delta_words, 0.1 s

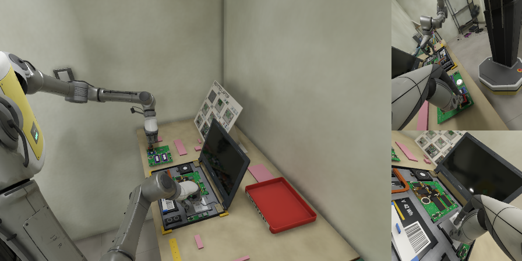R -64 724 647, 8 100 6, 76 -10 64, 5, tips 16 36 134, 17 66 136, 7 47 80, -11 43 71. L -283 704 1045, -8 100 -2, -28 0 96, 0, tips 17 -42 133, 18 -58 134, 7 -49 68, -11 -47 60. Base. Camera 1602, -3 52 86, 100 6 0

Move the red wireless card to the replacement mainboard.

R left 1 down 10 tipaway 0 open 9t498490502i500500500m500500500r500500500 L down 13 away 2 tipaway 0t504465481i507533480m500500500r500500500 B500500500
